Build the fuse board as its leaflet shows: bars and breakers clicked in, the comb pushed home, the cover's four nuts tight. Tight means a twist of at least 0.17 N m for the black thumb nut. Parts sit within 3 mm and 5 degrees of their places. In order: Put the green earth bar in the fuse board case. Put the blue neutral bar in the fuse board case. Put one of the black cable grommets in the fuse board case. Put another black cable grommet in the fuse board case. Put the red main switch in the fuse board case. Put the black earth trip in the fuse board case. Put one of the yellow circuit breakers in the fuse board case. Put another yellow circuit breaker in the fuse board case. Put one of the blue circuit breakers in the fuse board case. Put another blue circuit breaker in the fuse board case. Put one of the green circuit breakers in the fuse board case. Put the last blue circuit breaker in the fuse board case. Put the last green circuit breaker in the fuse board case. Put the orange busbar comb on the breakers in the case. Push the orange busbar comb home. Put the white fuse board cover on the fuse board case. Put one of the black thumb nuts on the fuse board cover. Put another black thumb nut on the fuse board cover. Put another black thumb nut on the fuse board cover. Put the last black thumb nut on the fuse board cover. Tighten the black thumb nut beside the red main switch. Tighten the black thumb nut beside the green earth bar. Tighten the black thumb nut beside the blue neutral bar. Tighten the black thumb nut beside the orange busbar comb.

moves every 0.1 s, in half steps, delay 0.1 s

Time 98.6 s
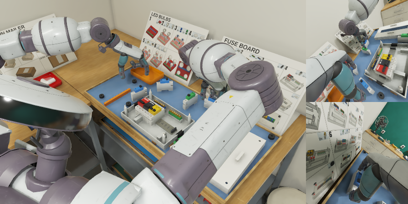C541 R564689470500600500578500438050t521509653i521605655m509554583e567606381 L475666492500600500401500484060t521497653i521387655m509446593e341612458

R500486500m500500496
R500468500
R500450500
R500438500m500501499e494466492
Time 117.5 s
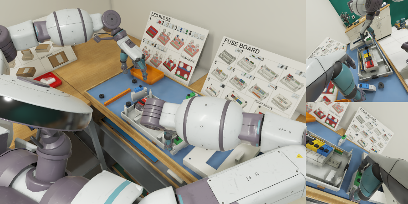C541 R522686411501600500581499559050t521510653i521606655m509555582e596616334 L475666492500600500414500552060t521497653i521388655m509445593e355605462

R500430500e496456484
R499428503m500501499
R495432516500498500500
R489446531
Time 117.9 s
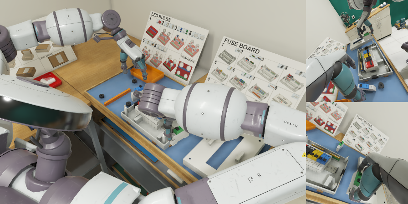C541 R521670412501600501580499560050t521510653i521606655m509555579e594607332 L475666492500600500414500552060t521497653i521388655m509445593e355605462

R479464560500494500500e477472548
R469482588498492501500e470478574
R461496603498492501500e465490590
R460504606501490502500e462496587
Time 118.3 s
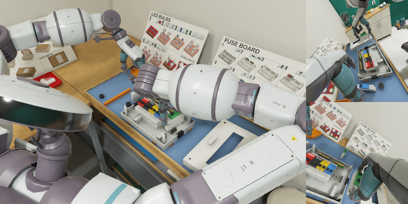C541 R515665428500600499577500563050t521510653i521606655m509556579e588602346 L475666492500600500414500552060t521497653i521388655m509445593e355605462

R468522586503492501500
R479536560503494501500
R490554530
R498562510e499530516
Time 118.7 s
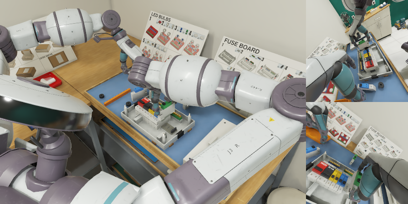C541 R510672442500600499574501567050t521510653i521606655m509556579e583606358 L475666492500600500414500552060t521497653i521388655m509445593e355605462

R500552500
R499534498
R499516498
hold
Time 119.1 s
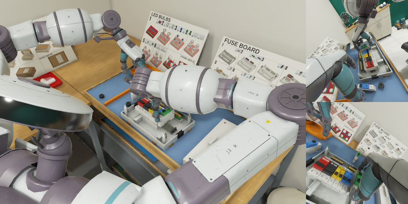C541 R510680442500600500574500567050t521510653i521606655m509556579e584609360 L475666492500600500414500552060t521497653i521388655m509445593e355605462

hold
R497502504498498496500
R495504507496496493500
R495506507497496495500
R497510504
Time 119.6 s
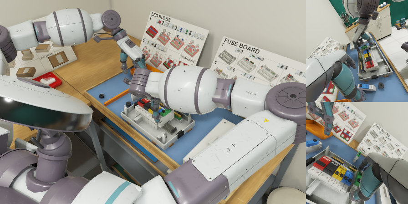C541 R509681443502600499574499568050t521510653i521606655m509556579e583609361 L475666492500600500414500552060t521497653i521388655m509445593e355605462

R500520500
R499526498
R500530500e500510504
R500530500
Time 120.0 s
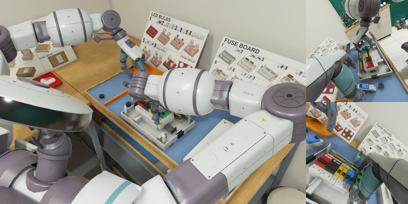C541 R509685443503600498573499568050t521510653i521606655m509556579e582612363 L475666492500600500414500552060t521497653i521388655m509445593e355606462

R500524500
R500512500
R500506500
R500500500
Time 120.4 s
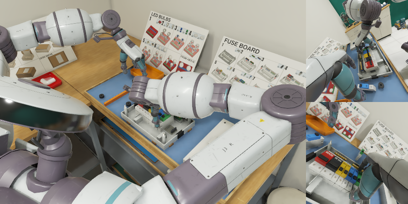C541 R509688443503600499573499568050t521510653i521606655m509556579e582613363 L475665492500600500414500552060t521497653i521388655m509445593e355606462

R500498500
R500496500
hold
R500496500502500499500
hold
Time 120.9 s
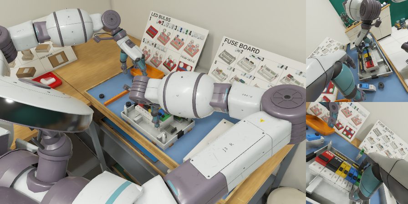C541 R509688444503600498573499568050t522510653i521606655m509556579e582613363 L475666492500600500414500552060t521497653i521388655m509445593e355606462

hold
R500502500 L500502500500490500500t500503500i500497500
R500508500 L501508502500476500500
R500510500 L500514504502460499500
Rt500519499i502482499 L501520506502444499500e459496485
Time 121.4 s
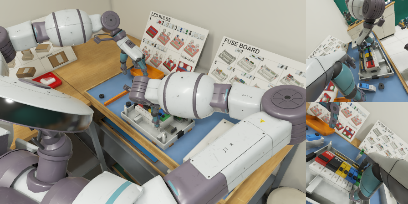C541 R509688444503600499573499568050t522510653i521606655m509556579e582613363 L475667493500600500409500541064t521499653i521385655m509445593e351605461

Rt500506500i501494500 L504522507502434499500e460488483
R500504500t500499500i500501500 L504524507502430499500e468466478
R504496498 L505522506502432499500e481450476
R504486495 L503520505501434497500e494442476
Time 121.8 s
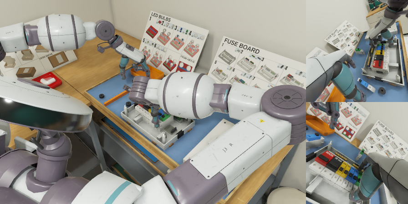C541 R509688444503600499573499568053t521508653i521608654m509556579e583613363 L476672494499600500400499494064t521500653i521385655m509445593e346599457

R517470489t500499500i500501500 L502522504502440499500e503454483
R531456477t500498500i500503500 L502524504502448499500e504484495
R551450463t500495500i500505500m500499504 L504526503502460499500e505506504
R569454451499500503500t500496500m500500507 L503522501503476501500e501514506
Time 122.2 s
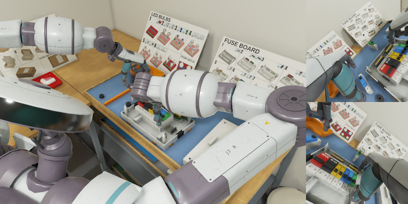C541 R514681440503600499573498568056t522506653i521610655m509556579e587610354 L476677495499600499411499454064t521500653i521385655m509445593e346594455

R580454445m500500507 L503514501503488501500e500510504
R584456441501500502500m500500508
R583456442501500502500m500500506e535504376
R583458442m500499505e530506374
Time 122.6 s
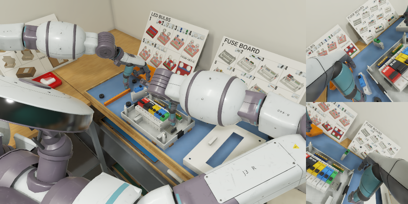C541 R531671428502600500573499569060t522503653i521613655m509555589e596610328 L477679495499600500415500447064t521500653i521385655m509445593e346596456

R575466448e522512390
R563478456501500502500m500500502e513518408
R544490471e507512436
R525500483e504510464
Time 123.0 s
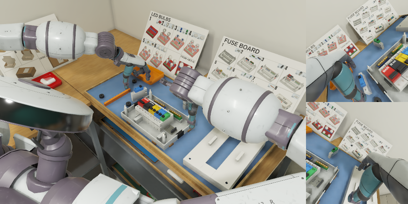C541 R545665418500600501573499569060t522503653i521613655m509554593e599613308 L477679495499600501415500447064t521500653i521385655m509445593e346596456

R510506493
hold
hold
hold
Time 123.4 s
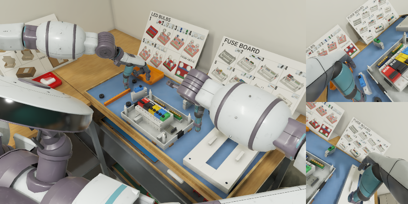C541 R547666416500600501573500569060t522503653i521613655m509555593e600614306 L477679496499600501415500447064t521500653i521385655m509445593e347596456

L500506500e497512504
L500514500e495526507
L500528500e495540512
L501536502e496546513
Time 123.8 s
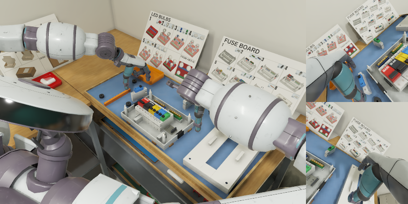C541 R548666416500600501573500569060t522503653i521613655m509555593e600614306 L477680495499600501415499447064t521500653i521385655m509445593e346598456

L501542502e498550514
L501544502t500499500i500502500
L500536500t500495500i500505500
L500522500t500492500i500508500
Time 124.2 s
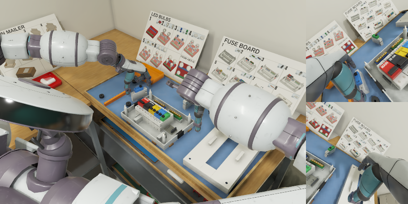C541 R547666416500600500573500569060t522503653i521613655m509555593e599614306 L477689496499600500415499447064t521500653i521385655m509445593e346607459

L500510500t500490500i500510500
Lt500490500i500505500
Lt500501500i500501500
Lt501492500i501509500m500500498
Lt501483500i502519500m500501496
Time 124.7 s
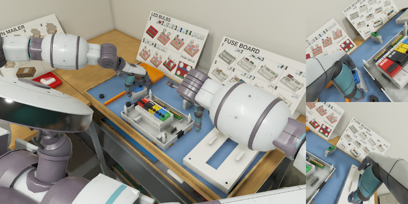C541 R547666416500600500573500569060t522503653i521613655m509555593e599614306 L477692496499600501415499447053t521492653i521392654m509445593e346609460

Lt501476498i502525498
Lm500500496
Lt501475498i503525498m500500496
Lm500500496
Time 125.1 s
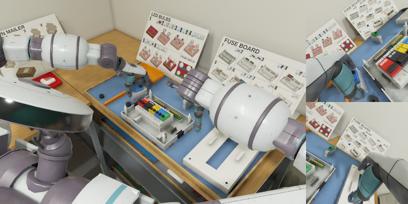C541 R547666416500600500573500569060t522503653i521613655m509555593e599614306 L477692496499600501415499447050t521491653i521395655m509446587e346609460

L500490500m500500496
L500478500
L500456500m500500496
L499440498
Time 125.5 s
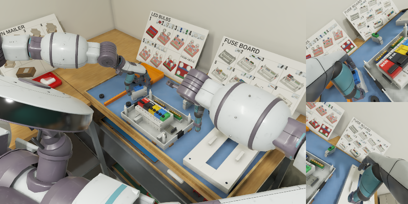C541 R548666416500600500573500569060t522503653i521613655m509555593e599614306 L477687496499600501415500447050t521491653i522395655m509446582e345608459

L499430498e488498495
L501428497m500499498e491498496
L500430500e495486494
L502430499500504500500e498474492
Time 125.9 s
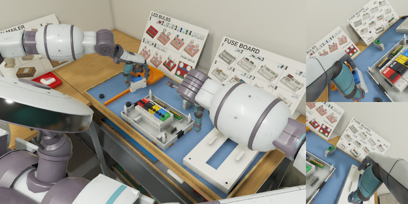C541 R547666416500600500573500569060t522503653i521613655m509555593e600614306 L477672496499600501415500447050t521491653i522395655m509445579e343606458

L506440490500516500500
L513454477500530500500
L521474467498550501500
L527488457498566501500e521520514
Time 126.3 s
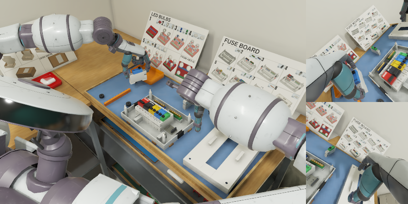C541 R547666416500600500573500569060t522503653i521613655m509555593e599614306 L479663492499600501408500461051t521491653i522395655m509445579e343604457

L531500450500574500500
L533500450500576500500
L533502447498578501500e557536527
L533502447498580501500e567528526
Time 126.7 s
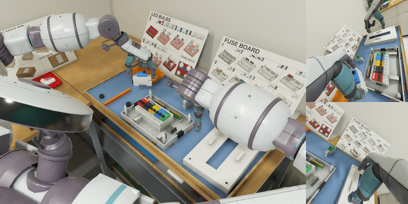C541 R547666416500600500573500569060t522503653i521613655m509555593e599614306 L485662482500600502401499514051t521491653i522395655m509445579e349610461

L533502447498580501500e574528525
L533500447498578501500e587526525
L533502447498578501500e591520520
L533502447499578503500e599518517
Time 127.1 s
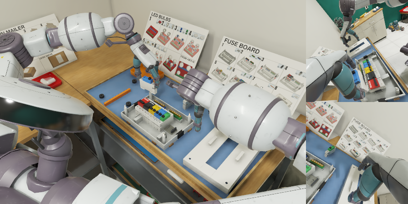C541 R547666416500600500573500569060t522503653i521613655m509555593e599614306 L492662471501600502425500567051t521491653i522395655m509445579e364615466

L533502447499578503500e603514512
L535502446499580503500e609508507
L533502447499580503500e611504501
L533502445501578502500e611504497
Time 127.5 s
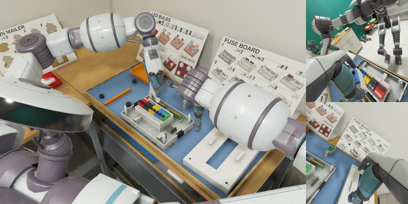C541 R547666416500600500573500569060t522503653i521613655m509555593e599614306 L500662458502600500482500598051t521491653i522395655m509445579e390619469

L533502447501578502500t503475498m500499500e605488489
L533502447502578504500e608480483
L535500446502578504500e606490479
L533504447501576502500e598490477
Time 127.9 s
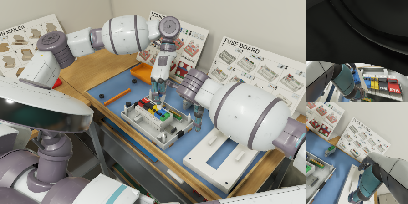C541 R547666416500600500573500569060t522503653i521613655m509555593e599614306 L506662449502600499531500595051t522491653i522395655m509444579e406617467

R500500500 L528514454501566502500e579476475
L521526462504552503500e560464476
L513544477503534501500e539482484
L506562490501516502500e521514496
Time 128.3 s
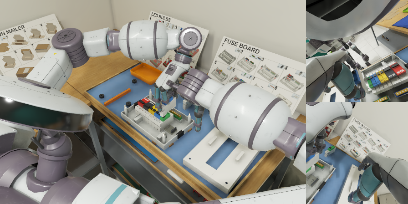C541 R548666416500600500573500569060t522503653i521613655m509555593e599613306 L512666439502600499569499572051t522491653i522395655m509444579e423613463

L502568499500506500500e506530504
L500566500e503532505
L500548500e502524504
L499532498e499516503
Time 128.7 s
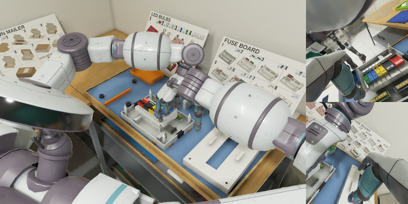C541 R547666417500600500573500569060t522503653i521613655m509555593e599614306 L512681439501600499573500569051t522491653i522395655m509444579e426619463

L502512499e498504501
Le498504501
hold
hold
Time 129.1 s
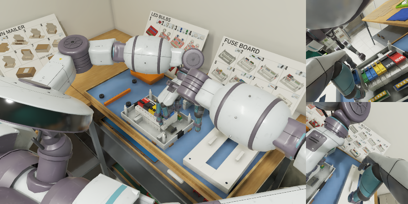C541 R548665416500600500573500569060t522503653i521613655m509555593e599614306 L512683439502600499573500569051t522491653i522395655m509444579e426620463

L496500502501502502500
L496500505504502503500
L497504504504502503500
L498510501
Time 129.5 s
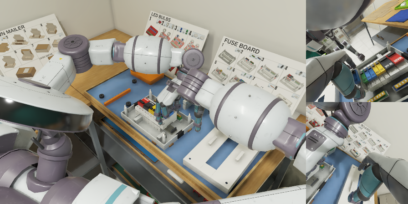C541 R547666416500600500573500569060t522503653i521613655m509555593e599614306 L511683440500600501573499568051t522491653i522395655m509444579e426619463

L500520500
L500526500
L500530500
L500530500e503512501
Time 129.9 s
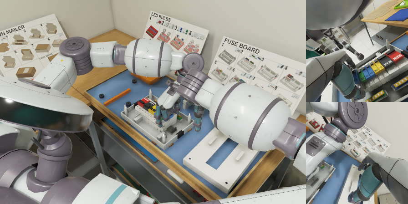C541 R547666416500600500573500569060t522503653i521613655m509555593e599614306 L511687440500600501574500568051t522491653i522395655m509444579e427622463

L500524500t501475498e498508501
L500512500e498506501
L500506500e498504501
L500500500e500498500
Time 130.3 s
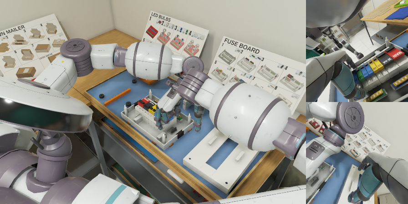C541 R547665416500600501573500569060t522503653i521613655m509555593e599614306 L511690440500600501574499568051t522491653i522395655m509444579e427623463

L500496500e500498500
L498494501e500496500
hold
hold
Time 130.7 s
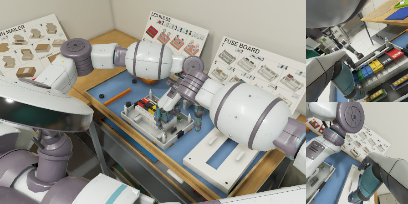C541 R548666416500600500573500569060t522503653i521613655m509555593e599614306 L511690440500600500574500568051t522491653i522395655m509444579e427623463

L500502500
L500506500
L500508500
L500510500t500481499i501519499
L500508500t500494500i500506500
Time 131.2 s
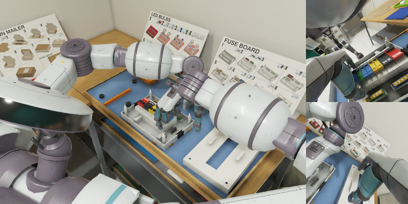C541 R547665416500600500573500569060t522503653i521613655m509555593e599614306 L511690440500600500574500568051t522491653i521395655m509444579e427624463

L500502500t500501500i500499500
L499492503500498500500
R502500504t500498500i501502500 L495480507500492500500i500499500
R497502517 L484462522500476500500t500501500e466478508
R493504535i500502500 L471454540500460500500t500503500i500498500e442472514
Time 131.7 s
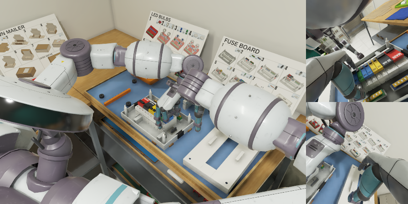C541 R548666417500600500573500569062t521502653i521614655m509555593e599613308 L510687441500600500570500571054t522493653i521392655m509444579e424622464

R490508564 L459458559499442498500t500505500i500495500m500501504e416482521
R488512590499502498500 L452466572499430498500m500502508e401488522
R485514607499504498500 L448470578497426499500t500502500m500502509e390490518
R484516614500504500500 L448470578497424499500m500500507e392486513
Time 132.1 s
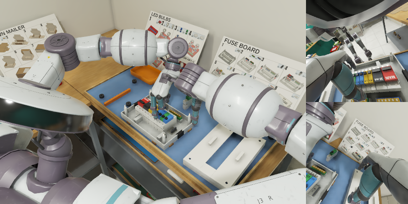C541 R545667432500600500573500568063t521501653i521615655m509555593e597611326 L502679454500600501533499594060t522497653i521388655m509446585e404618468

R487514615 L449468576499422498500m500500506e385488508
R486512613502502499500 L449466576499424498500e386490502
R484514614504504498500 L447468577499424498500e388490497
R484516614504504498500 L447466577499424498500e392484490
